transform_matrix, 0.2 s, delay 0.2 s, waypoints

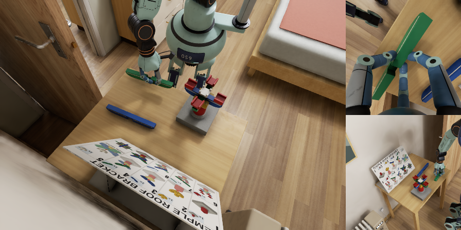R 305 -119 66, 1 14 -99, 99 -12 0, 20, tips 0 -23 146, 14 8 147, -13 8 147. Camera 822 60 709, -49 -8 -87, -24 97 5
matrix: 0.119 0.993 0.014 0.305 0.982 -0.120 0.142 -0.119 0.143 -0.003 -0.990 0.066; gripper: 0.020; thumb: 0.000 -0.023 0.146; index: 0.014 0.008 0.147; middle: -0.013 0.008 0.147

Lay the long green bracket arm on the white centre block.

matrix: 0.110 0.994 0.016 0.305 0.985 -0.111 0.135 -0.119 0.136 0.001 -0.991 0.075; gripper: 0.006; thumb: 0.000 -0.009 0.140; index: 0.009 -0.002 0.143; middle: -0.011 0.001 0.146
